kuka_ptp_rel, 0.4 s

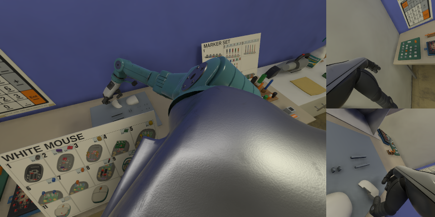R joints 38 41 -11 54 76 -73 -91, 530 -441 853, 19 -9 -98, 42 91 0, 25, tips 16 19 106, 16 75 108, 6 43 74. L joints 22 75 22 115 78 -98 18, 400 459 1195, 0 0 -100, -100 0 0, 96, tips 15 12 123, 21 -106 124, 4 -106 125. Torso joints 359. Base. Head -69 51. Camera 78 -71 1409, 23 -59 -78, -93 -36 0

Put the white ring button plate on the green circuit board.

R: PTP_REL {A1 0.63, A2 -1.71, A3 -0.31, A4 -4.80, A5 -0.06, A6 1.55, A7 -4.27}
R: GRIP(26.0)
